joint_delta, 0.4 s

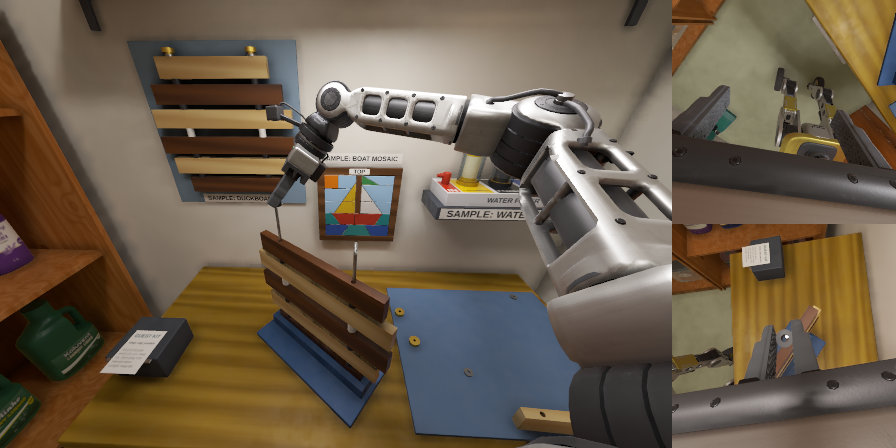R joints 119 47 -109 82 129 -63 -33, 551 -176 400, 28 53 -80, 89 -47 0, 17. L joints 128 55 -89 113 -56 109 -116, 330 220 446, 0 0 -100, 0 -100 0, 110. Torso joints 479. Base. Head -32 29. Camera 117 -48 579, 74 -47 -48, -53 -85 0

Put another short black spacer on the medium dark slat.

R475506499510488522495483 L498497499496498500498500 B500500500
